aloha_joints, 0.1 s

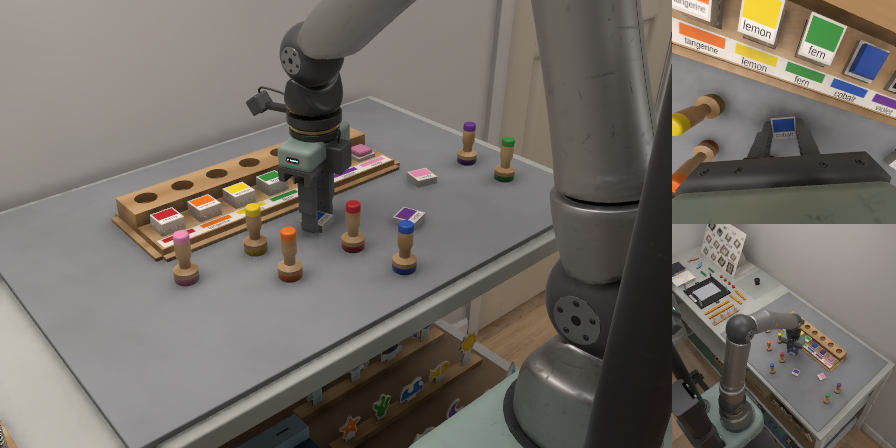R joints -1 11 6 121 -2 49 -15, 440 45 884, 0 0 -100, 39 -92 0, 32. Torso joints 401. Camera -229 556 1371, 67 -54 -51, -64 -77 -1
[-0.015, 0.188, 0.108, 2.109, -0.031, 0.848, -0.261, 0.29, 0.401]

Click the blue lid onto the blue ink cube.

[-0.017, 0.177, 0.105, 2.102, -0.028, 0.864, -0.237, 0.20, 0.401]
